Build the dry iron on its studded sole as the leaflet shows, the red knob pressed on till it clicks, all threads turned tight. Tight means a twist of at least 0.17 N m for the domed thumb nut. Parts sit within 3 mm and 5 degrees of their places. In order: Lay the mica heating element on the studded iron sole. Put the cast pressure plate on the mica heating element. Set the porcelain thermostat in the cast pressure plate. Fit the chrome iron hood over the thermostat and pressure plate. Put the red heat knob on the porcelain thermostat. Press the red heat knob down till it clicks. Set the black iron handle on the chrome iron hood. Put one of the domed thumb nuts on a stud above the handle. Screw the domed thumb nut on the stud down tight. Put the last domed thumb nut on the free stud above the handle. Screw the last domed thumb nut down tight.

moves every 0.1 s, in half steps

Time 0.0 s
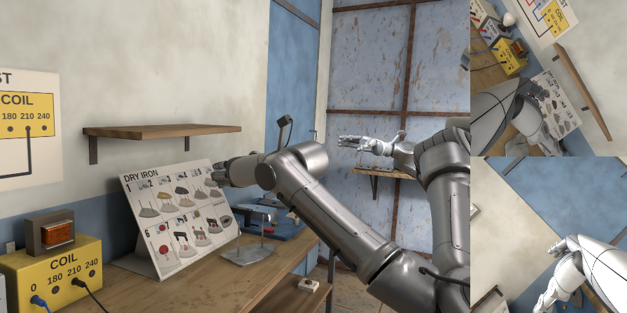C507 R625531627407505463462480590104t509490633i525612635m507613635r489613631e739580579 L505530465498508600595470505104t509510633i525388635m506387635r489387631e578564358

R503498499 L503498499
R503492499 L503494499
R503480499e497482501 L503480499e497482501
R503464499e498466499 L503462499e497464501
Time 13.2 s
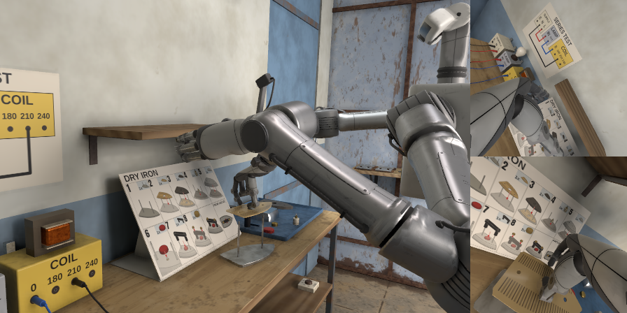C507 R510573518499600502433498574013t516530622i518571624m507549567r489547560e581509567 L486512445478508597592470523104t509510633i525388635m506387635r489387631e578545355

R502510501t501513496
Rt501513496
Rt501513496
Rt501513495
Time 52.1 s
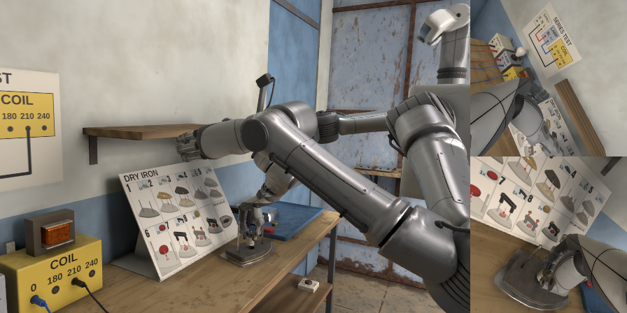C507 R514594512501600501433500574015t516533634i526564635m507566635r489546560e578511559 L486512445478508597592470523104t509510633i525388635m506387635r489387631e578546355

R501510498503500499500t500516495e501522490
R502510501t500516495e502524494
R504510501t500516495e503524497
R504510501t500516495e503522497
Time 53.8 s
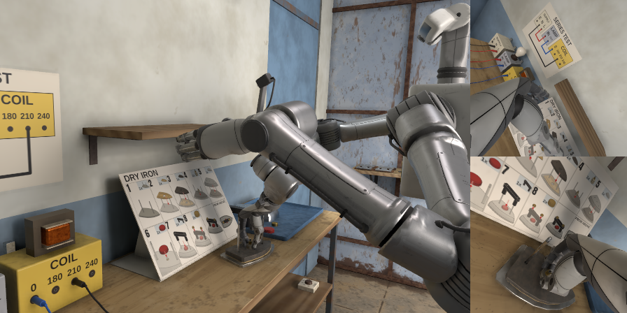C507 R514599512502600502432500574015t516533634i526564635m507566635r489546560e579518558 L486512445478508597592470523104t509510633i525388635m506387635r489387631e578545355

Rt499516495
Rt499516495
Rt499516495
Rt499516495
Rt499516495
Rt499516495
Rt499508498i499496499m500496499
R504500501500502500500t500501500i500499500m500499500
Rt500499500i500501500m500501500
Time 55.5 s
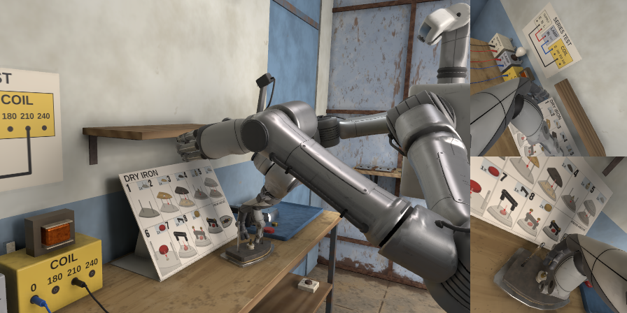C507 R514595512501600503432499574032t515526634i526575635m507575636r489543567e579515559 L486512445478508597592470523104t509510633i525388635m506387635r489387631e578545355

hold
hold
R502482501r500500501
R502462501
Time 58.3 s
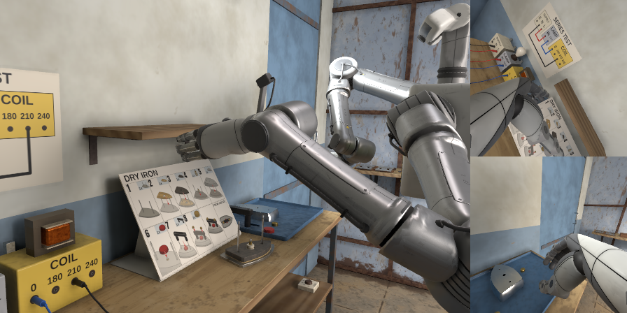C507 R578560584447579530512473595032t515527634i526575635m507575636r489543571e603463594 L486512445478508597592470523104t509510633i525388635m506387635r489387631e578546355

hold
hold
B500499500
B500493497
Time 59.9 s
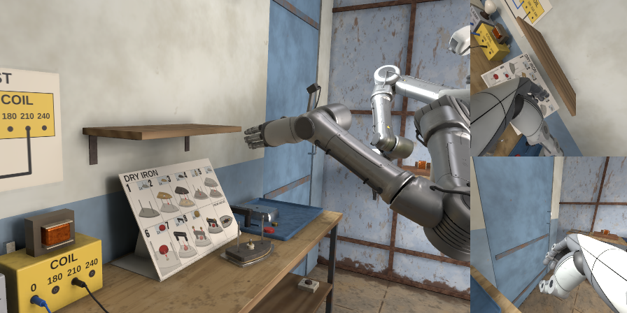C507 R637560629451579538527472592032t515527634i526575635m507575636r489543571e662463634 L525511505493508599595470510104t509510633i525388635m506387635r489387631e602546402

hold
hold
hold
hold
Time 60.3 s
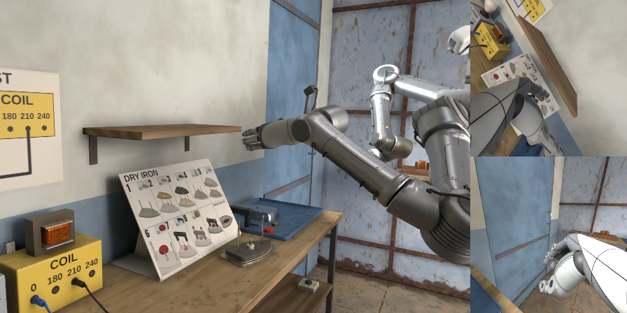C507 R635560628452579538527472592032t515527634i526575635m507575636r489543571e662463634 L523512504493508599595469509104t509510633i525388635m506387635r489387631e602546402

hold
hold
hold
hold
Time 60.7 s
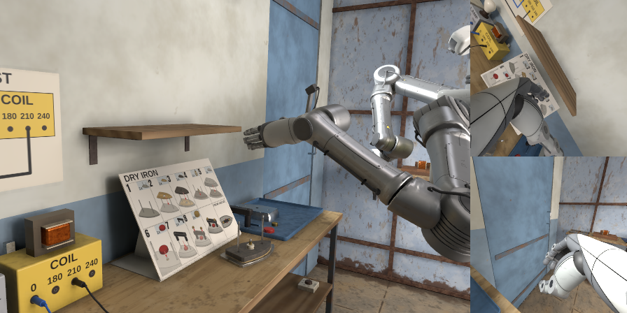C507 R636560628452579538527472592032t515527634i526575635m507575636r489543571e662463634 L524512505493508599595470509104t509510633i525388635m506387635r489387631e602546402

Lr500501500
Lr499519501
Lr499551488
Li501500500r500565456
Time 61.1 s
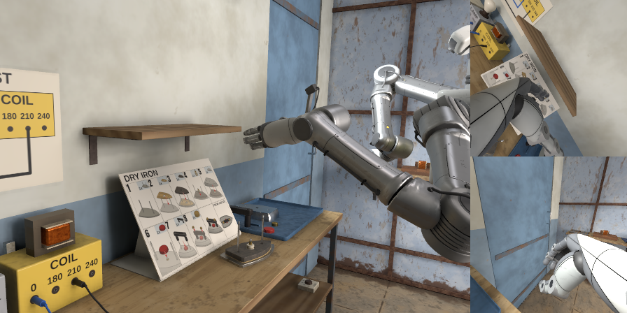C507 R636560628452579538527472592032t515527634i526575635m507575636r489543571e662463634 L524512505493508599595470509104t509510633i525388635m506387635r488412631e602546402

Lr501546447
Lr502517460
hold
Lr501501493
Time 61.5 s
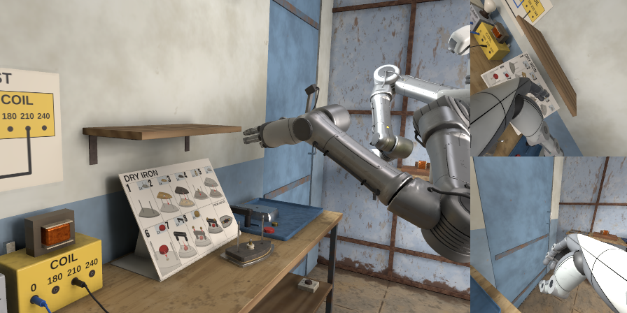C507 R636560628452579538527472592032t515527634i526575635m507575636r489543571e662463634 L524512504493508599595470509104t509510633i526388635m506387635r489458577e602546402

L504498501t500499500i500501500m500501500r500499495
L505504510496500499500
L509514524489500494500
L512528542482500490500
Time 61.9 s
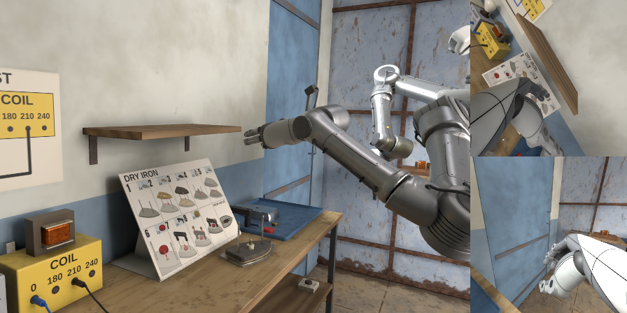C507 R636560628452579538527472592032t515527634i526575635m507575636r489543571e662463634 L525514507493512599594468510104t509509633i526389635m506388635r489457572e600544402

L514538557476498488500
L518546569471496485500
L518550575467496483500
L518552577466496483500
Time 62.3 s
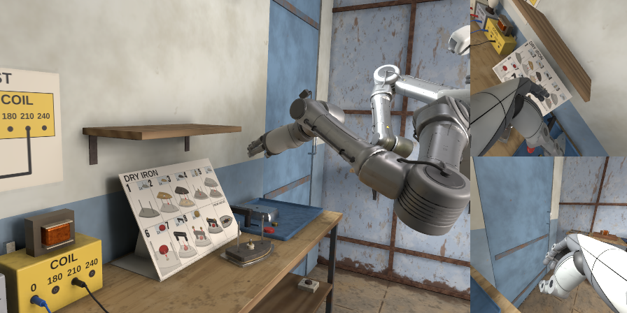C507 R636560628452579538527472592032t515527634i526575635m507575636r489543571e662463634 L527525520493531595590461519104t509509633i526389635m506388635r489457572e586532404

L518550577465494485500
L520550578465494485500
L520550576467494485500
L517544566471494487500
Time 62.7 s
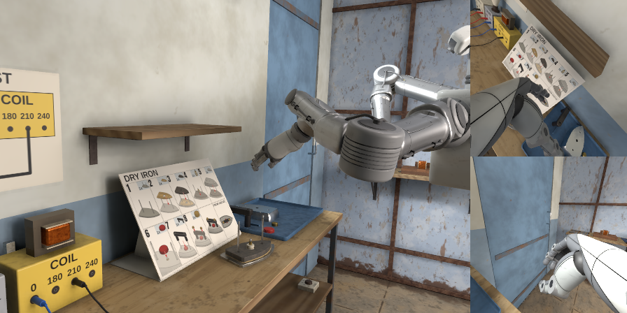C507 R636560628452579538527472592032t515527634i526575635m507575636r489543571e662463634 L531537537494553584585458532104t509509633i526389635m506388635r489457572e562511418

L513536552474492490500e422444588
R504498499 L513534546476492490500e433512592
L514540555475494488500e435566614
L516548568471494487500
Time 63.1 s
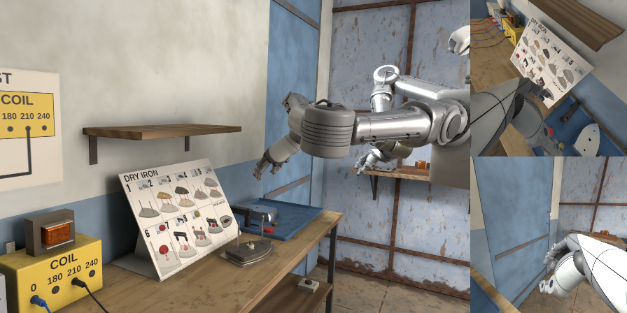C507 R636560628452579538527472592032t515527634i526575635m507575636r489543571e662463634 L533546547494568573579458545104t509509633i526389635m506388635r489457572e547510438

L519552579468492488500
L522552584468490490500e454552659
L523552585468488490500e463514656
L523552581466488489500e473488653
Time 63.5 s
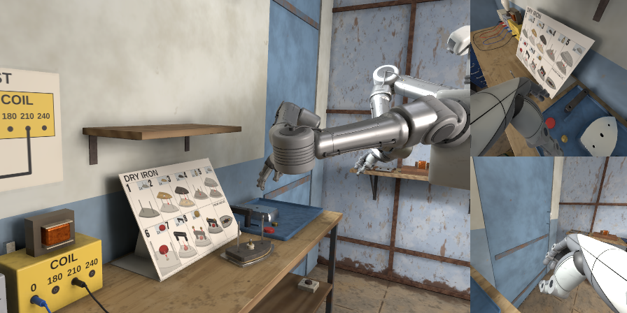C507 R636560628452579538527472592032t515527634i526575635m507575636r489543571e662463634 L536559563496583555571464560104t509509633i526389635m506388635r489457572e537521470

L520554578465488491500e484480650
L518554577467488492500e496478646
L517554579467486492500e507476645
L519556579468486494500e519474646
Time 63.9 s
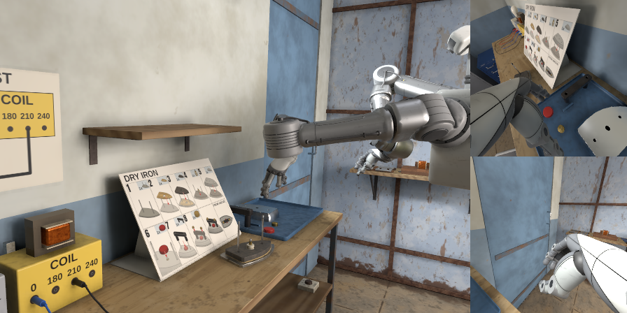C507 R636560628452579538527472592032t515527634i526575635m507575636r489543571e662463634 L539572579498595532562476574104t509509633i526389635m506388635r489457572e536516501

L517558579468486496500e533478649
L512558581468486496500e547478649
L498558585470486497500e564482650
L479554588473488498500e580496645
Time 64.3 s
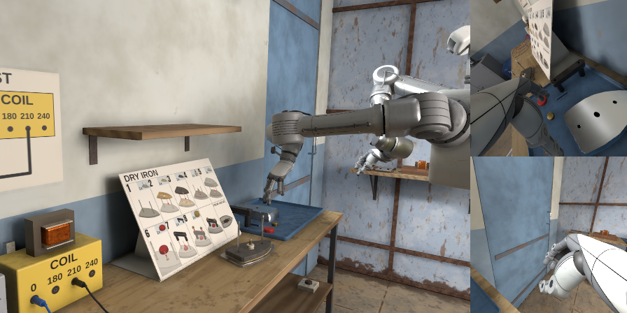C507 R636560628452579538527472592032t515527634i526575635m507575636r489543571e662463634 L541585596499600508553493584104t509509633i526389635m506388635r489457572e545511533

L455544576484492499500e580512620
L439532560494496500500
L440520538
L455514522
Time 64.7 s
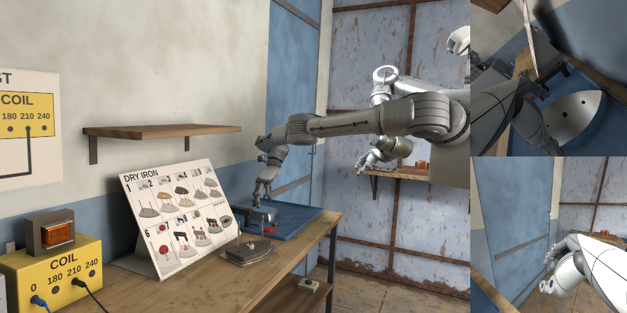C507 R636560628452579538527472592032t515527634i526575635m507575636r489543571e662463634 L530592610501600499550501587104t509509633i526389635m506388635r489457572e560514553

L476506511
L491502501
hold
hold
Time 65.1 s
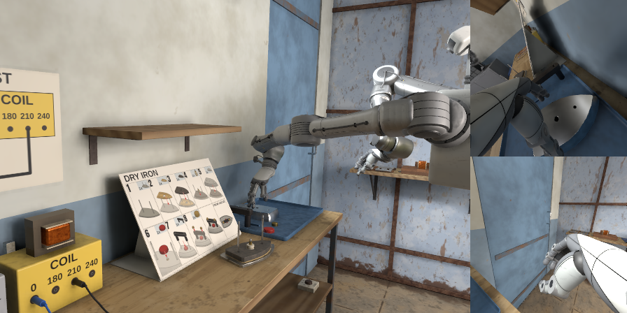C507 R636560628452579538527472592032t515527634i526575635m507575636r489543571e662463634 L527593611500600500550500587104t509509633i526389635m506388635r489457572e563515556

hold
hold
hold
hold
L506496495
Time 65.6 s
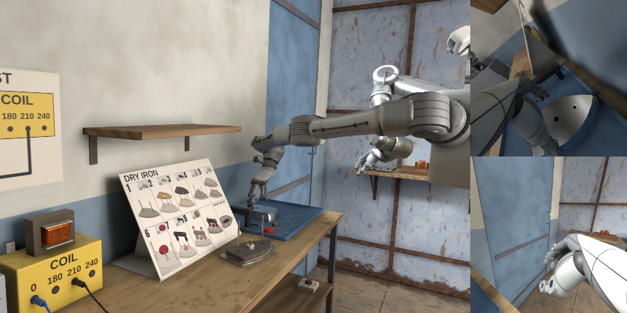C507 R636560628452579538527472592032t515527634i526575635m507575636r489543571e662463634 L527594611500600500550500587104t509509633i526389635m506388635r489457572e562515555

hold
hold
hold
L503510497
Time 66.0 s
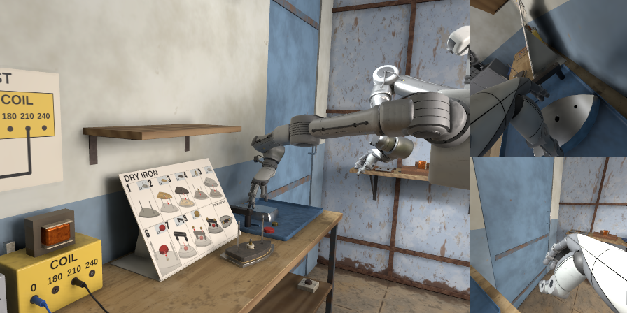C507 R636560628452579538527472592032t515527634i526575635m507575636r489543571e662463634 L527594611500600500550500587104t509509633i526389635m506388635r489457572e562515555

L503520497
L503528497
L501526496
L501522496
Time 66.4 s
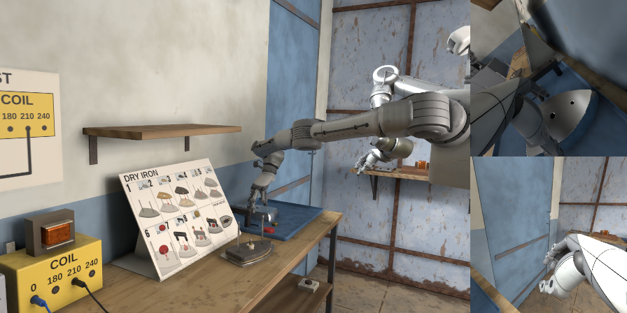C507 R636560628452579538527472592032t515527634i526575635m507575636r489543571e662463634 L527600611500600500550500587104t509509633i526389635m506388635r489457572e564518556

L503514497
hold
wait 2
L503498497
Lt501496501i500504501m500502500
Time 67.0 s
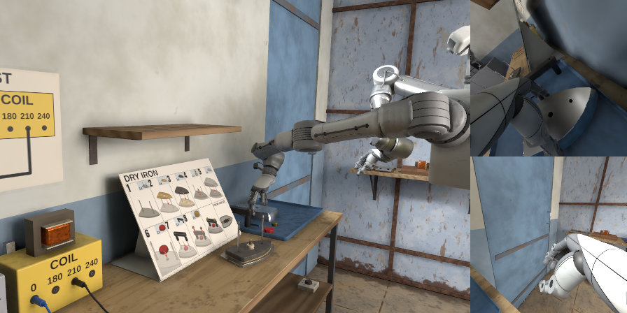C507 R636560628452579538527472592032t515527634i526575635m507575636r489543571e662463634 L527601611500600500550500587104t509509633i526389635m506388635r489457572e565519557

Lt501493501i500507501m500505500
Li500506500
Lt500501500i500499500m500505500
Lt500494501i500502501m500503500r500500499
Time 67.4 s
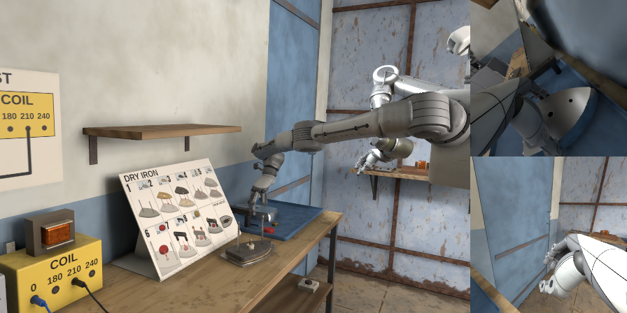C507 R636560628452579538527472592032t515527634i526575635m507575636r489543571e662463634 L527601611500600500550500587098t509506633i526392635m506392635r489457572e565519557

Lt500481503i499509502m500508501r500500497
Lt501469502i499514502m500513500r500500497
Lt501467501i499515502m500515500r500500497
L501496496t501468501r500500497
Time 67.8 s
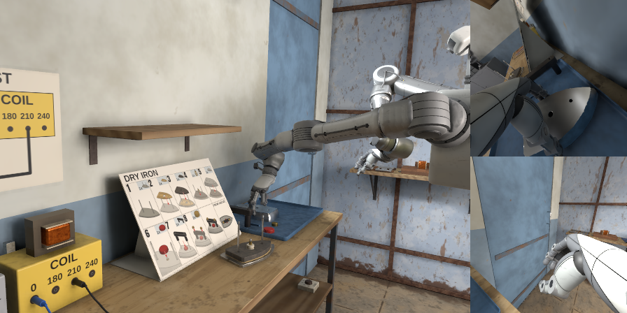C507 R636560628452579538527472592032t515527634i526575635m507575636r489543571e662463634 L527601611500600500550500587094t510504634i526394636m507393635r489457568e565519557

L501484496t501469501r500500497
L501468496t501469501r500500497
L503442497t501469501r500499497
L504418495500502500500t501469501r500499497
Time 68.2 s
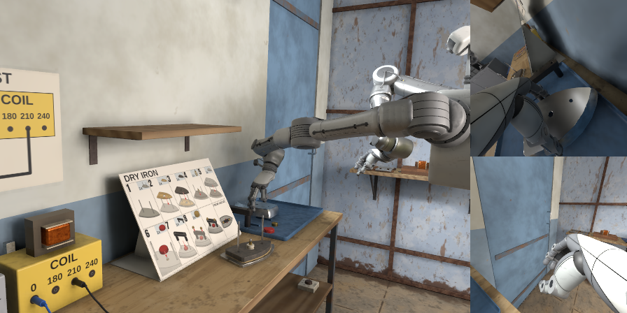C507 R636560628452579538527472592032t515527634i526575635m507575636r489543571e662463634 L527595611500600500550500587094t510504634i526394636m507393635r489456565e562515555

L502404482500510500500t501469501r500499497
L499404464500518500500t500469501
L494426446498526499500t500469501r500499498
L492452432499532497500t500469501
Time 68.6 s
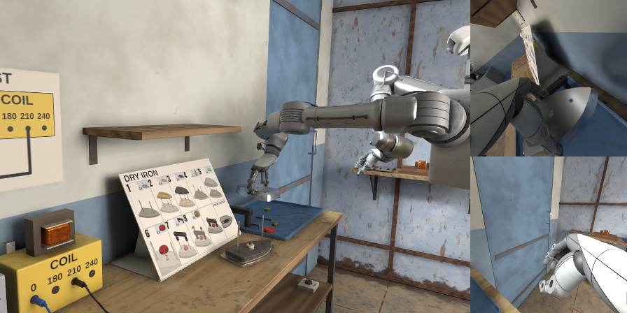C507 R636560628452579538527472592032t515527634i526575635m507575636r489543571e662463634 L526577605499600500560500580094t510504634i526394636m507393635r489455561e550502543

L493472429499536497500t500469501r500499499
L493480429498538499500t500469501r500499499
L493482429498538499500t500469501
L495482431498536499500t500469501
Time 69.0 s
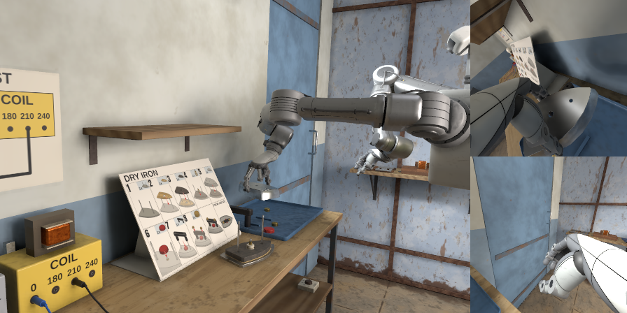C507 R636560628452579538527472592032t515527634i526575635m507575636r489543571e662463634 L524573590499600500580500560094t510504634i526394636m507393635r489454560e540494524

L495484431498536499500t500469501
L493486431499536497500t500469501
L493486429501536498500t500469501
L495486429500536500500t500469501
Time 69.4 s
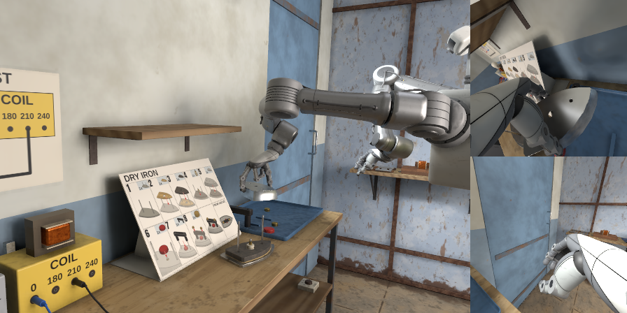C507 R636560628452579538527472592032t515527634i526575635m507575636r489543571e662463634 L522570575500600500593500537094t510504634i526394636m507393635r489454560e535488504

L495488431498536499500t500470501
L495488431498536499500t500470501
L495490431500536500500t500470501
L493490431500536500500t500469501
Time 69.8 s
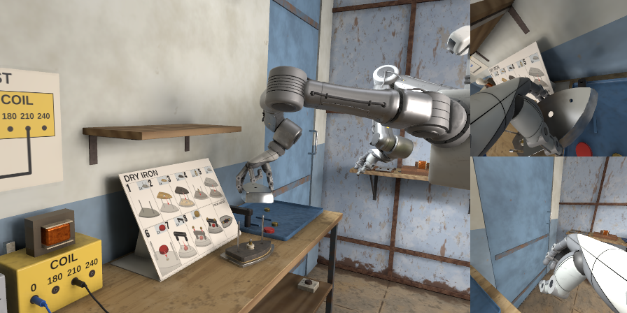C507 R636560628452579538527472592032t515527634i526575635m507575636r489543571e662463634 L521568561500600500599500510094t510504634i526394636m507393635r489454560e535483484

L493492431501536498500t500470501
L495492431501536498500t500470501
L495492431500536500500t500470501
L494492433500536500500t500470501
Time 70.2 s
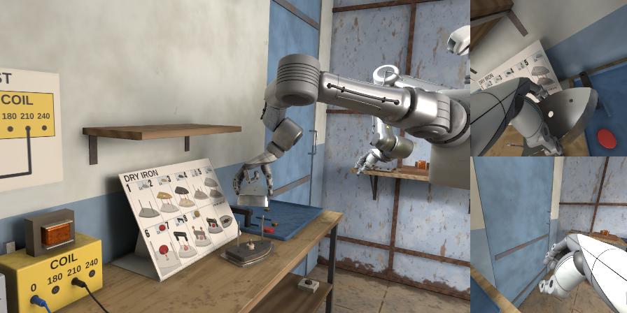C507 R636560628452579538527472592032t515527634i526575635m507575636r489543571e662463634 L519567546500600500599500483094t510504634i526394636m507393635r489454560e539479463

L495494431500536500500t500470501
L495496431500536500500t500470501
L493496431500536500500t500470501
L493496431501538498500t500470501
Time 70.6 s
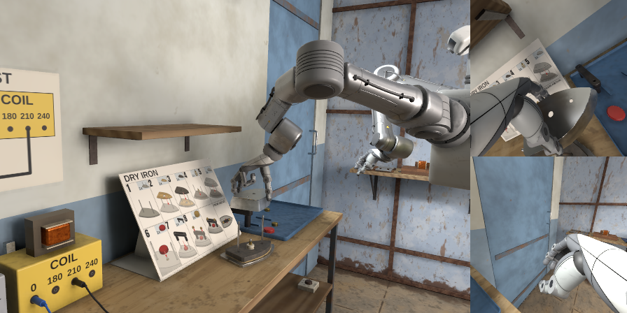C507 R636560628452579538527472592032t515527634i526575635m507575636r489543571e662463634 L517567531500600499590500457094t510504634i526394636m507393635r489454560e548475444

L493498431501538498500t500470501
L495500431500536500500t500470501
L494500433502536501500t500470501
L495506437503532499500t500470501
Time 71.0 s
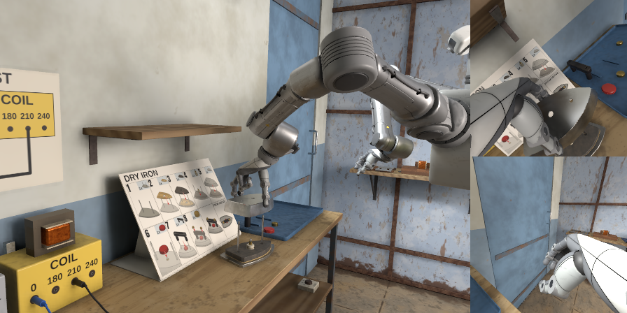C507 R636560628452579538527472592032t515527634i526575635m507575636r489543571e662463634 L515567517500600499575499434094t510504634i526394636m507393635r489454560e558472430

L493526456502522501500t500470501
L496544478500512500500t500470501
L500548494t500470501
L503538499t500470501
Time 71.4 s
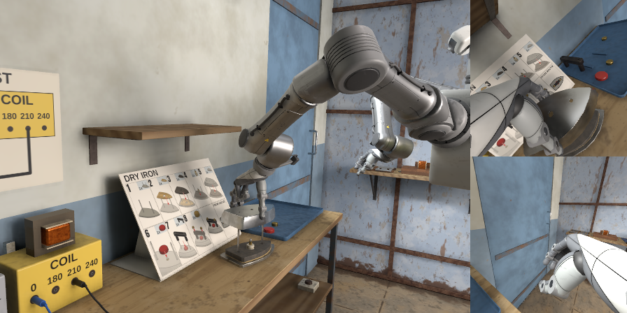C507 R636560628452579538527472592032t515527634i526575635m507575636r489543571e662463634 L514575511500600500567500426094t510504634i526394636m507393635r489454560e558473429

L504520499t500470501
Lt500470501
Lt500470501i499515502
Lt500470501
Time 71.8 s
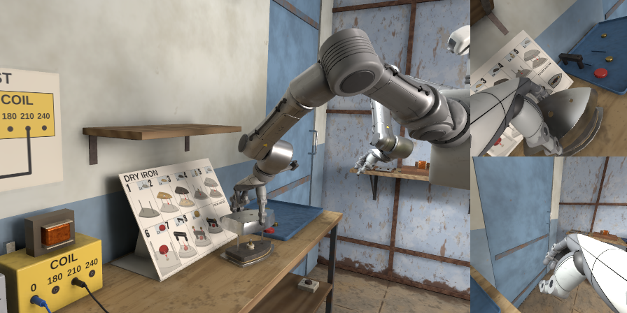C507 R636560628452579538527472592032t515527634i526575635m507575636r489543571e662463634 L514578511501600500568499426094t510504634i526394636m507393635r489454560e557473430

Lt500470501
Lt500470501
Lt500470501
Lt500470501
L504496501t500470501
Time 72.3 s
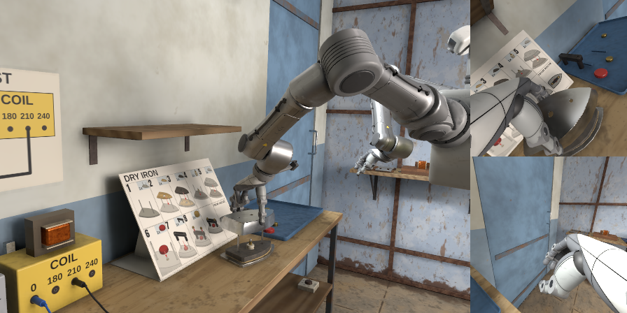C507 R636560628452579538527472592032t515527634i526575635m507575636r489543571e662463634 L514578511501600500568499426094t510504634i526394636m507393635r489454560e557473430

L505496504t500470501
Lt500470501
Lt500470501
Lt500470501m499515500
Lt500470501
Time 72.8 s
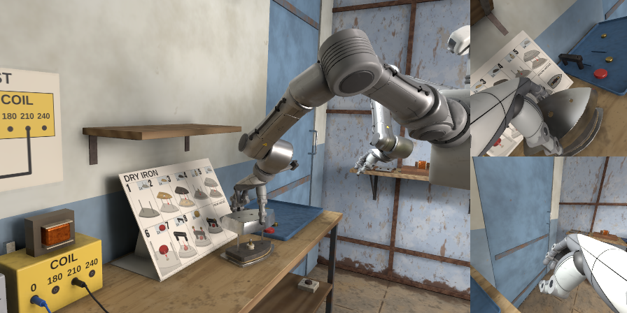C507 R636560628452579538527472592032t515527634i526575635m507575636r489543571e662463634 L514578511501600500568499426094t510504634i526394636m507393635r489454560e557474430

L503502499t500470501
L505508497t500470501
L505512497501500498500t500470501
L504510499t500470501
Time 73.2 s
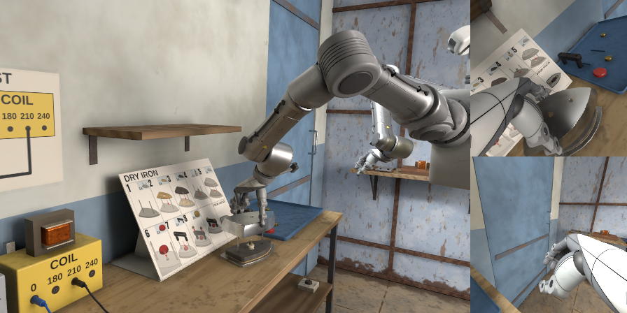C507 R636560628452579538527472592032t515527634i526575635m507575636r489543571e662463634 L514580511502600500568499426094t510504634i526394636m507393635r489454560e556474431

L504512499t500470501
L504516499t500470501
L504528501t500470501
L504544501t500470501
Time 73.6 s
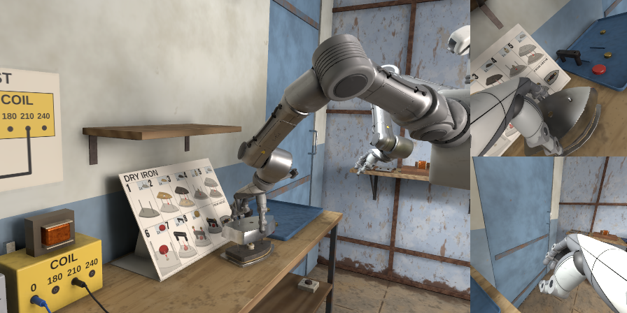C507 R636560628452579538527472592032t515527634i526575635m507575636r489543571e662463634 L514585511502600500568499426094t510503634i526394636m506393635r489454560e554476433

L502552501t500470501
L504552501t500470501
L504540499t500471501
L504526499t499471501
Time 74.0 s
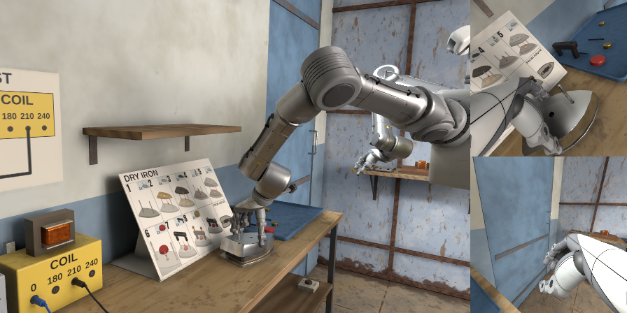C507 R636560628452579538527472592032t515527634i526575635m507575636r489543571e662463634 L514596511502600500568499426093t510503634i526395636m506394635r489454560e550481437

L504514499t499471501
L504510501t499471501
L503510499t499471501
L503510499t499471501
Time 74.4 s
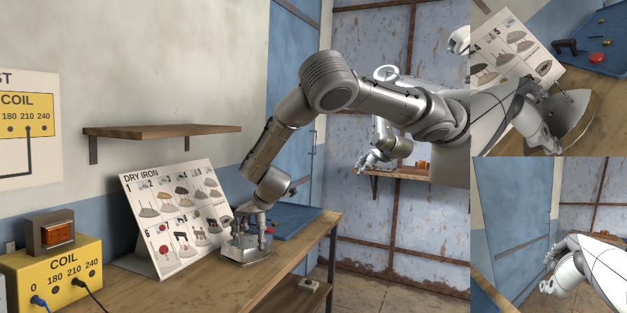C507 R636560628452579538527472592032t515527634i526575635m507575636r489543571e662463634 L514598511501600500568499426092t510503634i526395636m506394635r489454560e549482438

L503510499t499470500m500514500
L503510499t499470500
Lt499470500
Lt499470501
